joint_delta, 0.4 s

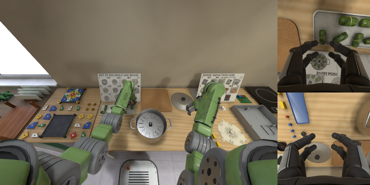R joints 30 -12 78 47 121 147 1, 455 -412 202, 0 0 -100, 0 100 0, 43, tips 18 -30 146, 18 30 146, -18 30 146, -18 -30 146. L joints -13 29 23 41 145 108 72, 627 76 76, 7 0 -100, -7 100 0, 30, tips 18 23 147, 18 -23 147, -18 -23 146, -18 22 146. Torso joints 847. Base. Head 0 49. Camera 112 -1 831, 65 0 -76, 0 -100 0

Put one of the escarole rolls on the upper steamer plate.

R500500500500500500500501t500500500i500501500m500501500r500500500 L495487494509506486514501t500500500i500500500m500500500r500500500 B500500500 E499500
